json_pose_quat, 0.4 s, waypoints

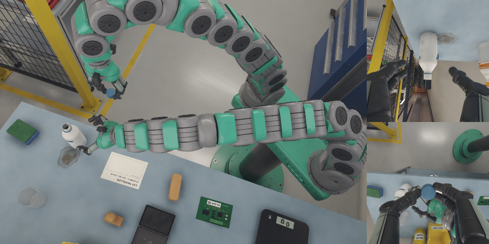R 642 -400 264, 0 0 -100, -67 74 0, 21, tips 0 -20 145, 12 18 147, -12 18 147. L 770 -379 130, 50 -64 -58, 79 61 1, 85, tips 0 52 146, 12 -51 147, -12 -51 147. Camera 737 59 943, -29 -33 -90, -81 58 6
{"right": {"position": [0.642, -0.400, 0.264], "rotation": [0.002, -0.361, 0.933, 0.000], "gripper": 0.021, "thumb": [0.000, -0.020, 0.145], "index": [0.012, 0.018, 0.147], "middle": [-0.012, 0.018, 0.147]}, "left": {"position": [0.770, -0.379, 0.130], "rotation": [0.415, 0.393, 0.796, -0.201], "gripper": 0.085, "thumb": [0.000, 0.052, 0.146], "index": [0.012, -0.051, 0.147], "middle": [-0.012, -0.051, 0.147]}}

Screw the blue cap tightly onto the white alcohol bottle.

{"right": {"position": [0.643, -0.401, 0.263], "gripper": 0.006, "thumb": [0.000, -0.010, 0.141], "index": [0.012, 0.010, 0.144], "middle": [-0.012, 0.011, 0.144]}, "left": {"position": [0.784, -0.396, 0.113], "rotation": [0.416, 0.389, 0.796, -0.204], "gripper": 0.084, "thumb": [0.000, 0.048, 0.146], "index": [0.012, -0.050, 0.147], "middle": [-0.012, -0.050, 0.147]}}
